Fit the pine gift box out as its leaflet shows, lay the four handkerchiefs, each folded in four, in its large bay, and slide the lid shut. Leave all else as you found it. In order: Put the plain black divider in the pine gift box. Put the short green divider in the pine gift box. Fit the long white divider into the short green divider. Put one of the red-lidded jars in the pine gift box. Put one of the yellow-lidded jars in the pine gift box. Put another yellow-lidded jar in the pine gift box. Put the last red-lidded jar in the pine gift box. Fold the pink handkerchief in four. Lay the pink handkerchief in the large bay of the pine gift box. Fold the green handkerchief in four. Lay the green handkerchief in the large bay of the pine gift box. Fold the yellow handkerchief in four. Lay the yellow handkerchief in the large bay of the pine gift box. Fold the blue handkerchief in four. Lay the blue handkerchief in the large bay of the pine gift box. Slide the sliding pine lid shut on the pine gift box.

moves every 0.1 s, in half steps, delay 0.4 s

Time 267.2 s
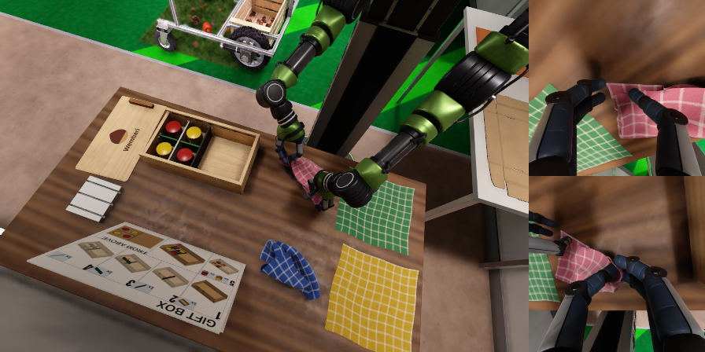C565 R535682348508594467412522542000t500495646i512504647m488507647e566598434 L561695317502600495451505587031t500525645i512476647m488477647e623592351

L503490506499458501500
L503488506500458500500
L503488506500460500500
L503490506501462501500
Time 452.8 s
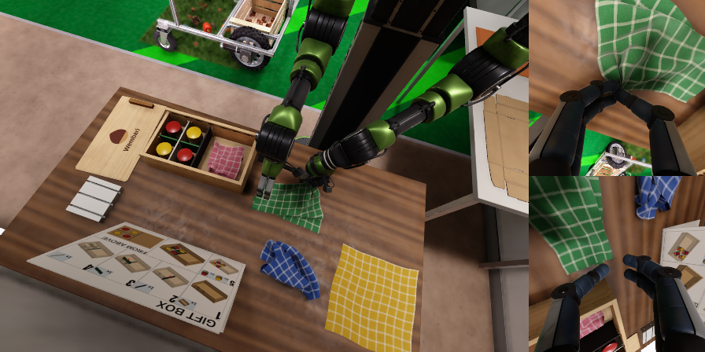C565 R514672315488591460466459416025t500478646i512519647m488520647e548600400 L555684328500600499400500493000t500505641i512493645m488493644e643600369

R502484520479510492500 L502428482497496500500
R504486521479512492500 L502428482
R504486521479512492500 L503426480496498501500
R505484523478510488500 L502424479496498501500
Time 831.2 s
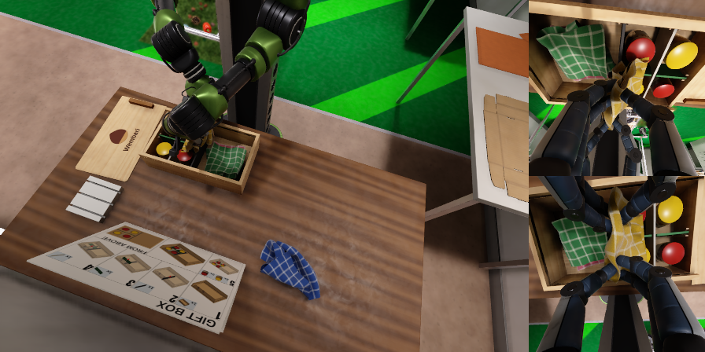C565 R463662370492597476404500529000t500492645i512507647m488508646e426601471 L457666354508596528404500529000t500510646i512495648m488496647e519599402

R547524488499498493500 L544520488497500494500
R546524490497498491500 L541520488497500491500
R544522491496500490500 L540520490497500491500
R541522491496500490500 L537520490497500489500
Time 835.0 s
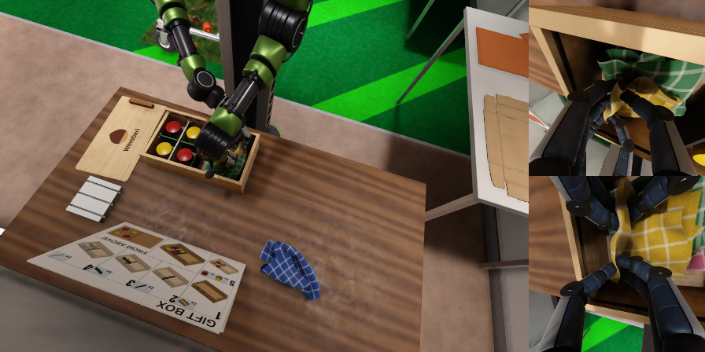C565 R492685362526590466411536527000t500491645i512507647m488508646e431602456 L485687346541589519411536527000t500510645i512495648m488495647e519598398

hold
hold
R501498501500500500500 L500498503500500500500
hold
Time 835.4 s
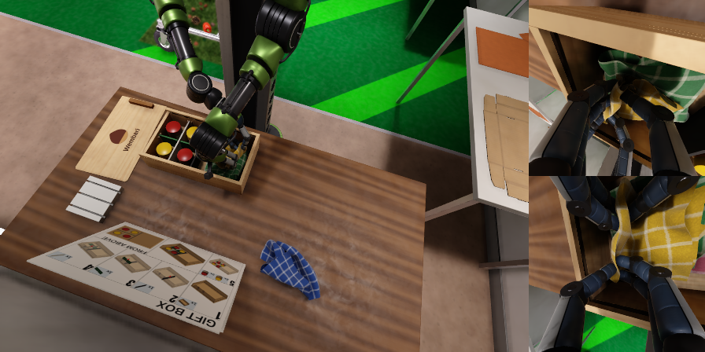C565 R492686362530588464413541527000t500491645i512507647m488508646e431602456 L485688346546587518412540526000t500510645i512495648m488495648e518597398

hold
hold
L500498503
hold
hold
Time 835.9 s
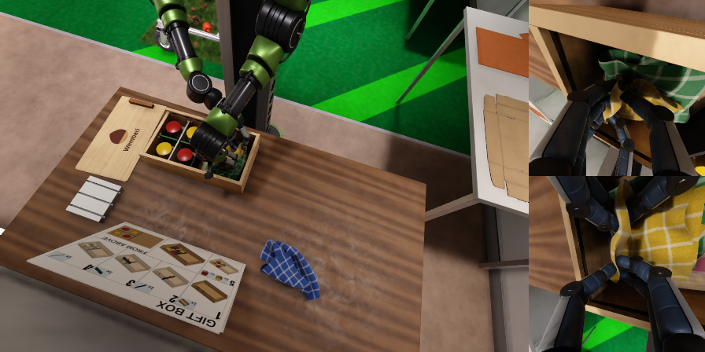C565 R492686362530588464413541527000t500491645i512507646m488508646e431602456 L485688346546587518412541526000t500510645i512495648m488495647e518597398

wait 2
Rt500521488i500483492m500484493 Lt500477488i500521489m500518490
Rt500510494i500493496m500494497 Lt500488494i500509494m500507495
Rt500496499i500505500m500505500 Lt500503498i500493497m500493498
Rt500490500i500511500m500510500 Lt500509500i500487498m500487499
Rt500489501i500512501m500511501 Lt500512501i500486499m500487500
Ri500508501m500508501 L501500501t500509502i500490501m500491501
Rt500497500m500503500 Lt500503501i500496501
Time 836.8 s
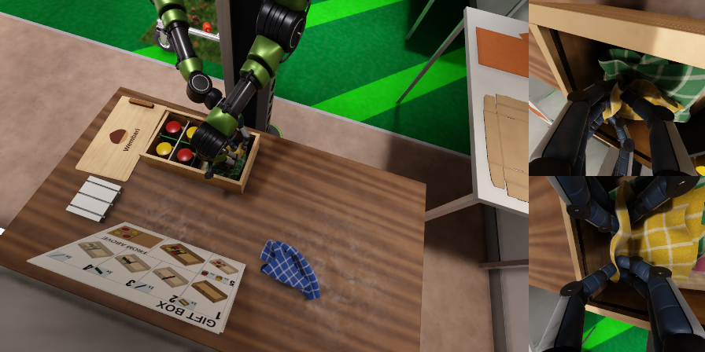C565 R492686362530588464413541527000t500491645i512507646m488508646e431602456 L485688346546587518412541526000t500510645i512495648m488495647e518598398

Lm500499500
R500500500 Li500501500m500501500
hold
hold
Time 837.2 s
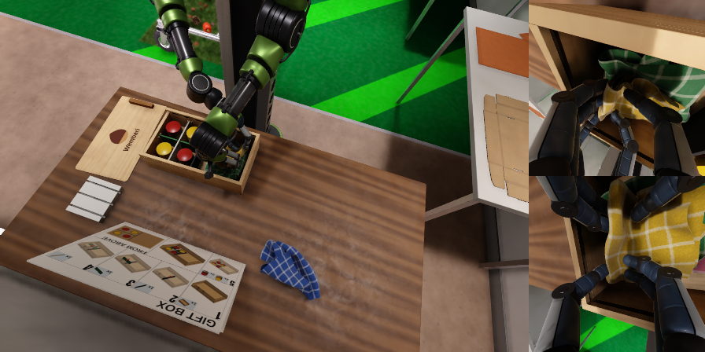C565 R492686362530588464413541527020t500481645i512518647m488518646e431602456 L485688346546587518412541526020t500519645i512482646m488482646e518597398

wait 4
R501498501500498500500
hold
hold
hold
R501498504 L497496500
L496494496
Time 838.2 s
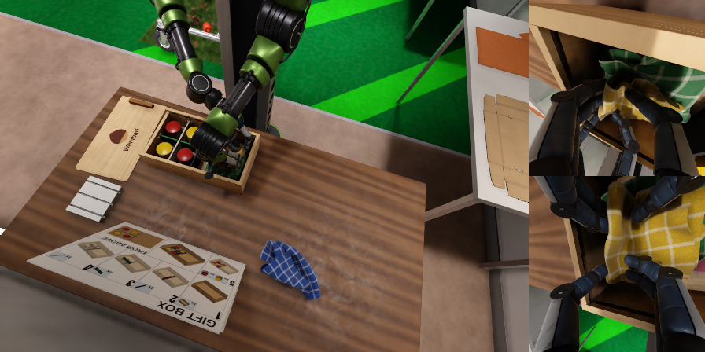C565 R492686361530588464413541527021t500481645i512518647m488518646e431602456 L485688346546587518412541526020t500519646i512482647m488482647e518597398

R501494507 L497490494
R501492507 L500488494
R503490506 L504486496497500500500
R503488506 L507486496
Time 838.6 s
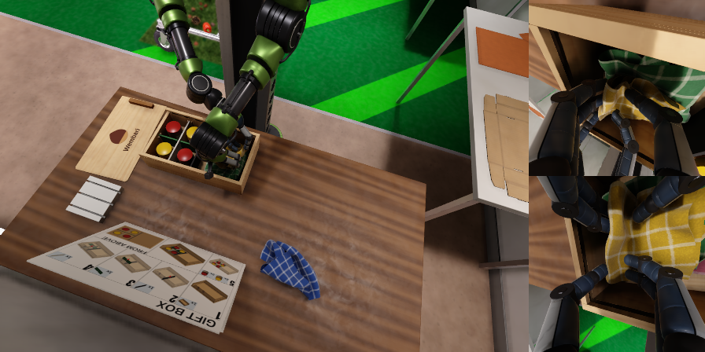C565 R493686362531588464413541526021t500481645i512518647m488518646e431602456 L485688346546587518412541526020t500519646i512482647m488482647e518597398

R504484504 L510484496
R506484503 L510482496
R508482500 L513480496
R510480499 L516478496500502500500
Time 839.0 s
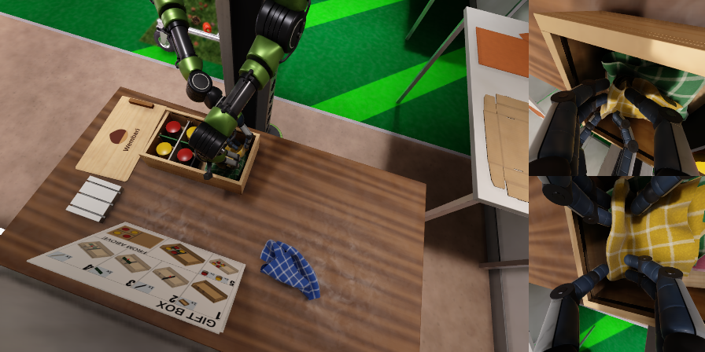C565 R493685362531588464413541526021t500481645i512518647m488518646e431602457 L485686344546587517412541526020t500519646i512482647m488482647e518597397

R513478499 L517476495
R513478499499500501500 L517474495
R516474499500500503500 L518472496500500503500
R517470498501500507500 L520468498503500506500
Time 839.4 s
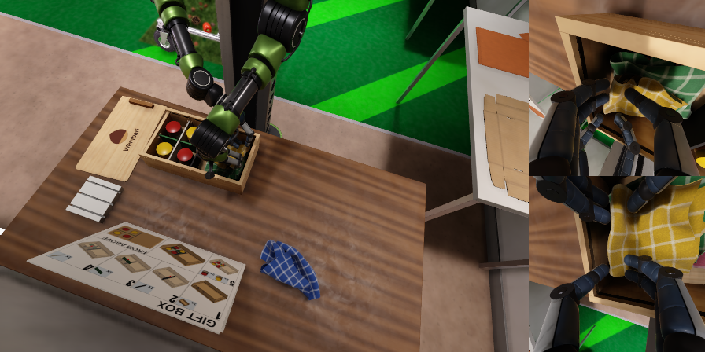C565 R494682362531588464413541526021t500481645i512518647m488518646e430602458 L487683343546587517412541525020t500519646i512482647m488482647e520598399

R521464496503500511500 L521462496504500513500
R523460495505500517500 L523454495505500517500
R523456495505500520500 L524450494505500520500
R523452492507500521500 L523448495507500521500
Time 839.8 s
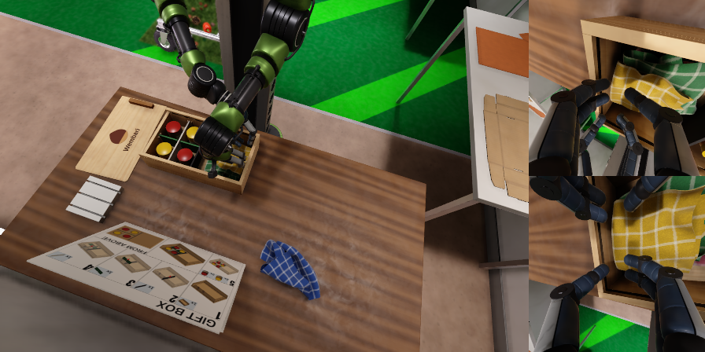C565 R496679362530589464412540526021t500481645i512518647m488518646e430602458 L489679342545588516412540526020t500519646i512482647m488482647e521598400

R520442489506500524500 L520442492508500523500
R517434486508502526500 L517434489508500526500
R513426485508502528500 L516428485509500527500
R512424483508502528500 L515426483509500527500
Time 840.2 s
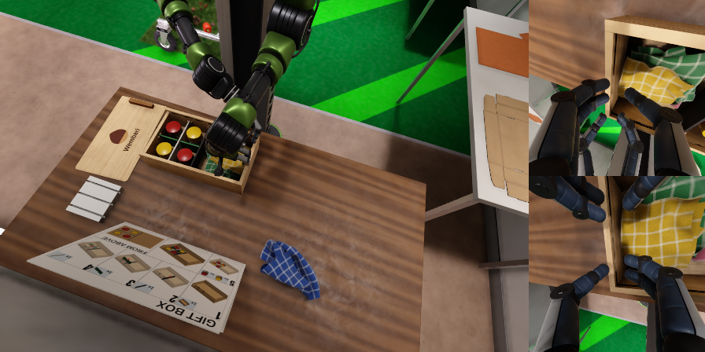C565 R499672361521592467409531527021t500481645i512518647m488518646e431602457 L493672341536591519409530527020t500519646i512482647m488482647e525599403

R510430485508502528500 L513430485508500526500
R510438488506502524500 L510438488508500523500
R509452492507500519500 L509452492505500517500
R504466496504500513500 L506466494504500510500
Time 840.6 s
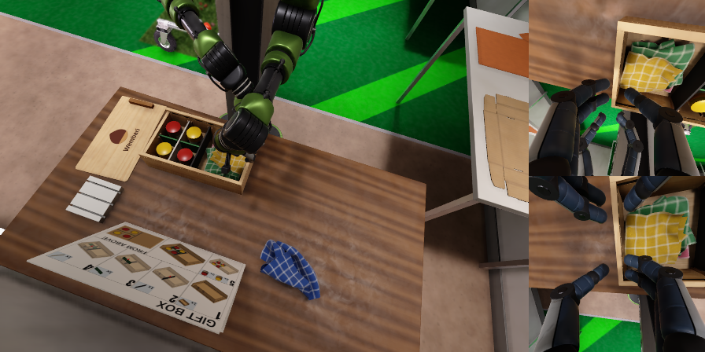C565 R502662359508595471405516528021t500481645i512518647m488518646e434601453 L495661339522595523405515528020t500519646i512482647m488482647e527600403

R501480499 L501480499503500506500
hold
hold
hold
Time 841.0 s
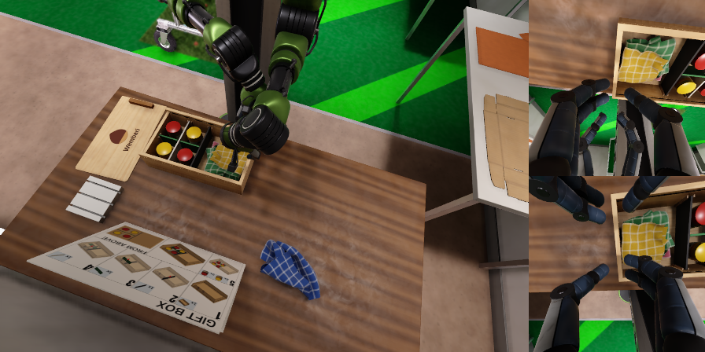C565 R504652356495597475404502529021t500481645i512518647m488518646e439600446 L497652337510596527404502528020t500519646i512482647m488482647e529599401

hold
B501502500
B503507500
B506514500
B510522500
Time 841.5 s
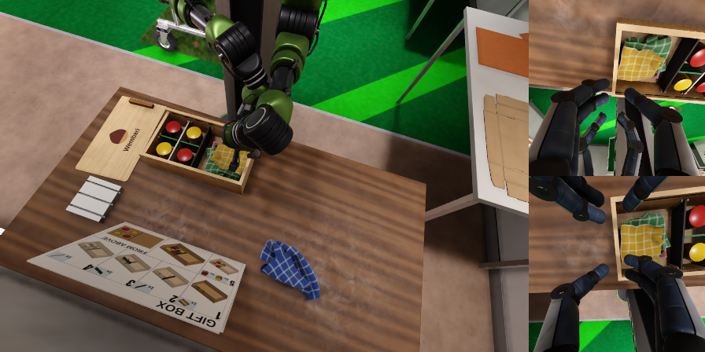C565 R504650356493597475404500529021t500481645i512518647m488518646e440600445 L497650337508596528404500528020t500519646i512482647m488482647e529599400

B513530500
B516538500
B518544500
B521549501
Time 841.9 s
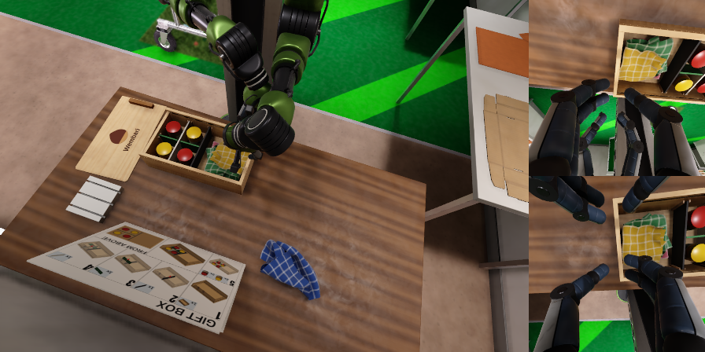C565 R505650354493596475404501529021t500481645i512518647m488518646e442600443 L499650335508596527404500528020t500519646i512482647m488482647e531599398

B523553501
B525557500
B526560500
B526562500
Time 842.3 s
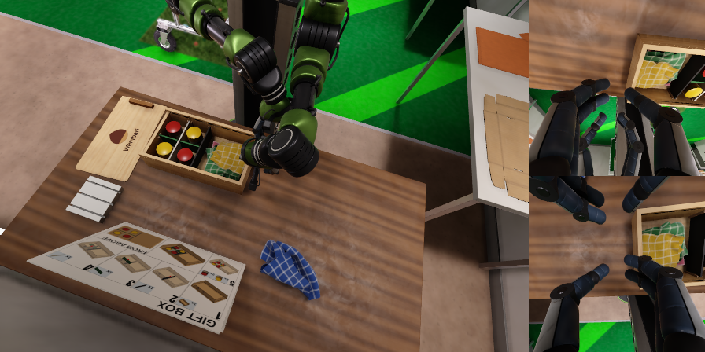C565 R518650342493597475404501529021t500481645i512518647m488518646e455600431 L511650323508596528404500528020t500519646i512482647m488482647e543599386

B527563501
B527563501
B527563500
B526561500
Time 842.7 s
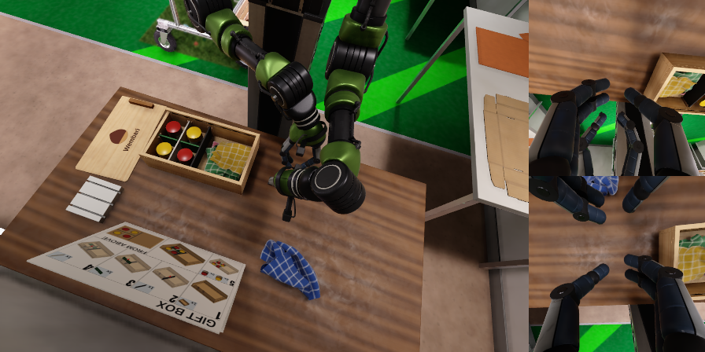C565 R537650324493597475404500529021t500481645i512518647m488518646e474600413 L531650305508596528404500528020t500519646i512482647m488482647e562599368

R498498504 B525558500
B523554501
B521550500
B519544500
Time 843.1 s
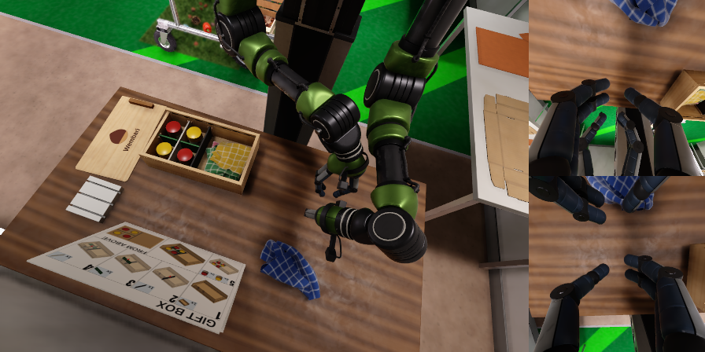C565 R559651304493597475404500529021t500481645i512518647m488518646e495600393 L553650284508596528404500528020t500519646i512482647m488482647e584599348

B517538500
B514531501
B510524500
B507517500
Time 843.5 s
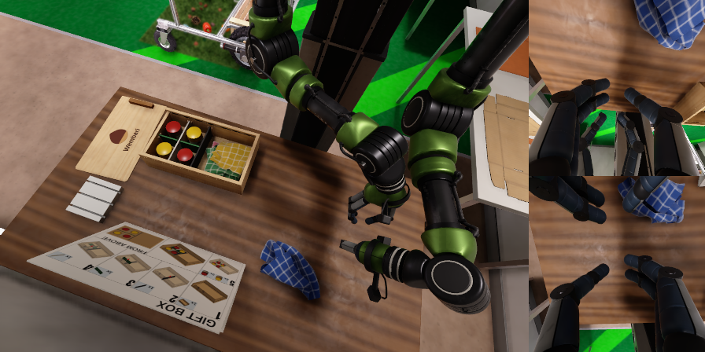C565 R578651286493597475404500528021t500481645i512518647m488518646e514600375 L572650267508596528404500528020t500519646i512482647m488482647e603599331

B504509500
hold
hold
R489498505m500501501 L494498503t500501500i500499500m500499500
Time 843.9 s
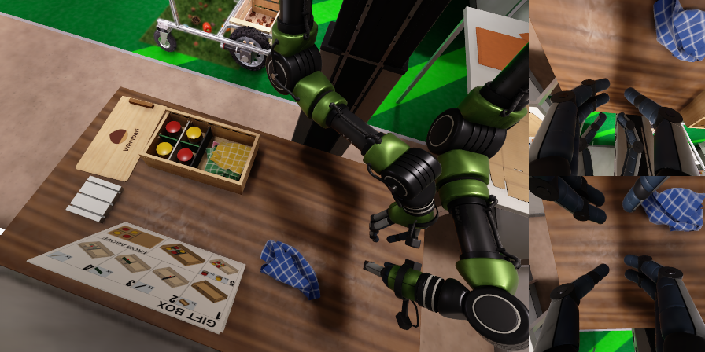C565 R590651275493597475404500528021t500481645i512518647m488518646e525600365 L583650256508596528404500528020t500519646i512482647m488482647e614599321

R481502507501500499500 L494502500497500500500
R463506510504500499500t500499500m500501500 L490506496496500501500
R443508516507498499500 L485510495491500503500m500499500
R420510524508498500500 L476510495489502503500
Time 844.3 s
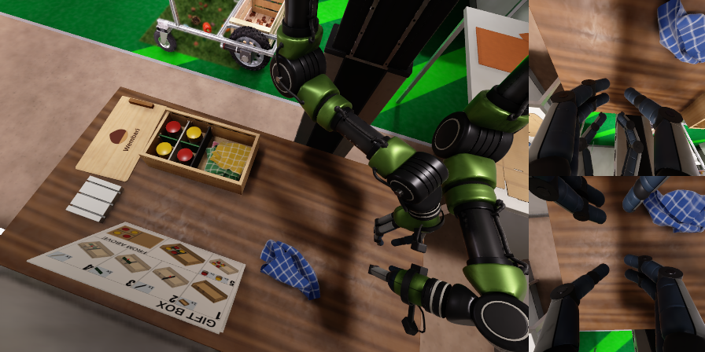C565 R591650274493597475404500528021t500481645i512518647m488518646e527600363 L585650255508596528404500528020t500519646i512482647m488482647e616599319

R404512530510498499500 L470512495487502504500
R394514534510498499500 L466512494486502502500
R390514533510498499500 L465514495486500502500
R392516528510496499500 L466516494486500502500
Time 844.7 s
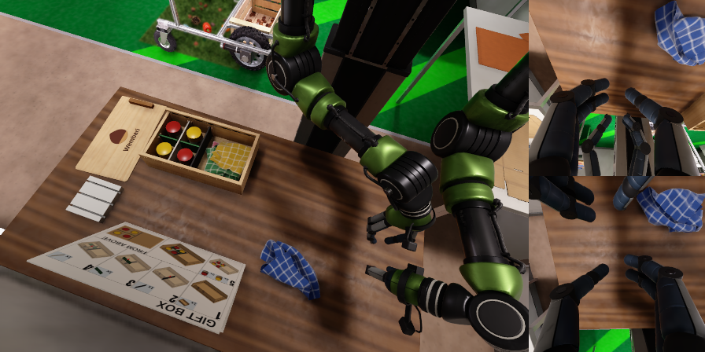C565 R586651276494597477404500528022t500480645i512518647m488519646e524601365 L583651254508596526404500528022t500520646i512481647m488481647e616599319

R392518520511496497500 L465520495487500504500
R392522506511496497500 L462524495487500504500
R393526492513494499500 L458526496487498504500
R394530482513494499500 L453528497487498504500
